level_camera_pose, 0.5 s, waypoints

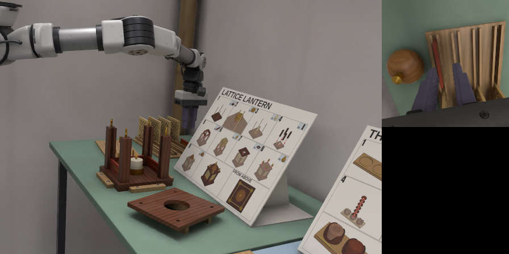R 20 313 1448, -1 100 -1, -82 -1 -57, 22. Base. Camera 420, 2 22 98, 100 -9 0
R505578612499600499418499443022 B500500500

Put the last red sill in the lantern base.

R507588616500600499413499451022
